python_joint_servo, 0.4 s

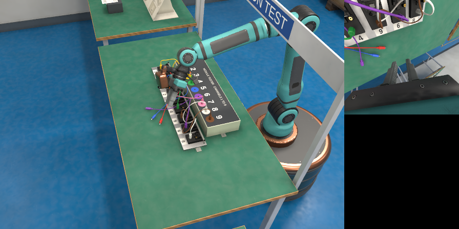R joints -5 2 103 30 49 -17, 765 143 953, 43 42 -80, -21 91 36, 24. Base. Camera 925 1175 1962, -11 -68 -72, -99 17 0
arm.servo_j([-0.081, 0.035, 1.797, 0.531, 0.858, -0.305])
arm.gripper.move(0.024)
base.move(0.000, 0.000, 0.000)

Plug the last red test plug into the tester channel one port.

arm.servo_j([-0.090, 0.134, 1.722, 0.318, 1.001, -0.703])
